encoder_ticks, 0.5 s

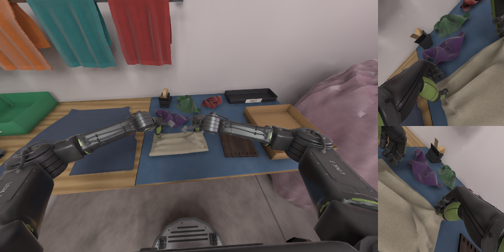R joints 68 32 -85 98 28 -63 66, 566 -68 827, 17 2 -99, 96 21 17, 0, tips 15 41 125, 23 50 125, 4 50 126, -13 47 122, -28 49 109. L joints 66 37 -79 97 37 -68 62, 561 131 816, 2 1 -100, -100 7 -2, 31, tips 15 -24 124, 21 -70 125, 4 -70 125, -13 -70 122, -27 -73 109. Torso joints 374. Base. Head -3 46. Camera 104 -4 1344, 69 -4 -72, -5 -100 0
2820,2407,1084,3168,2366,1331,2802,0,15,41,125,23,50,125,4,50,126,-13,47,122,-28,49,109,2795,2464,1147,3152,2468,1272,2748,31,15,-24,124,21,-70,125,4,-70,125,-13,-70,122,-27,-73,109,374,0,0,2048,2015,2573

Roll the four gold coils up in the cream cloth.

2820,2407,1084,3169,2366,1331,2802,0,17,63,116,20,39,121,5,43,123,-13,47,122,-28,50,109,2798,2456,1149,3131,2490,1273,2731,31,15,-23,124,21,-70,125,4,-70,125,-13,-70,122,-27,-73,109,374,0,0,2048,2015,2573
